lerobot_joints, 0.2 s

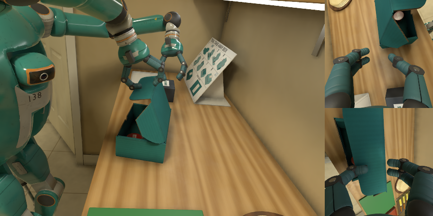R joints 121 46 -91 109 -96 68 -83, 485 -1 210, 47 11 -88, 88 -10 46, 38, tips 0 -31 128, 12 24 131, -12 24 131. L joints 73 60 -41 79 -74 82 -165, 559 190 184, 10 -58 -81, -94 22 -27, 42, tips 0 30 146, 12 -29 147, -12 -29 147. Torso joints 478. Base. Camera 516 -632 466, 2 89 -46, 99 3 11
{"right_j1.pos": 120.6, "right_j2.pos": 45.8, "right_j3.pos": -91.2, "right_j4.pos": 109.0, "right_j5.pos": -96.3, "right_j6.pos": 68.1, "right_j7.pos": -83.2, "right_grip.pos": 30, "right_thumb_x.pos": 0.0, "right_thumb_y.pos": -30.7, "right_thumb_z.pos": 128.2, "right_index_x.pos": 11.5, "right_index_y.pos": 24.5, "right_index_z.pos": 130.8, "right_middle_x.pos": -11.5, "right_middle_y.pos": 24.4, "right_middle_z.pos": 130.6, "left_j1.pos": 73.0, "left_j2.pos": 59.7, "left_j3.pos": -41.2, "left_j4.pos": 79.1, "left_j5.pos": -73.6, "left_j6.pos": 82.0, "left_j7.pos": -165.2, "left_grip.pos": 33, "left_thumb_x.pos": 0.0, "left_thumb_y.pos": 30.2, "left_thumb_z.pos": 145.7, "left_index_x.pos": 11.5, "left_index_y.pos": -29.1, "left_index_z.pos": 147.0, "left_middle_x.pos": -11.5, "left_middle_y.pos": -29.1, "left_middle_z.pos": 146.8, "t1.pos": 478.2, "forward.pos": 0.0, "left.pos": 0.0, "turn_left.pos": 0.0}

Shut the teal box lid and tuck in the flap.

{"right_j1.pos": 118.9, "right_j2.pos": 45.4, "right_j3.pos": -90.5, "right_j4.pos": 105.5, "right_j5.pos": -91.9, "right_j6.pos": 68.0, "right_j7.pos": -88.2, "right_grip.pos": 28, "right_thumb_x.pos": 0.0, "right_thumb_y.pos": -27.7, "right_thumb_z.pos": 130.2, "right_index_x.pos": 11.5, "right_index_y.pos": 24.1, "right_index_z.pos": 130.9, "right_middle_x.pos": -11.5, "right_middle_y.pos": 24.1, "right_middle_z.pos": 130.6, "left_j1.pos": 73.1, "left_j2.pos": 59.7, "left_j3.pos": -41.2, "left_j4.pos": 79.0, "left_j5.pos": -73.6, "left_j6.pos": 82.0, "left_j7.pos": -165.3, "left_grip.pos": 34, "left_thumb_x.pos": 0.0, "left_thumb_y.pos": 29.8, "left_thumb_z.pos": 145.9, "left_index_x.pos": 11.5, "left_index_y.pos": -29.2, "left_index_z.pos": 147.1, "left_middle_x.pos": -11.5, "left_middle_y.pos": -29.1, "left_middle_z.pos": 146.9, "t1.pos": 478.0, "forward.pos": 0.1, "left.pos": 0.0, "turn_left.pos": 0.0}
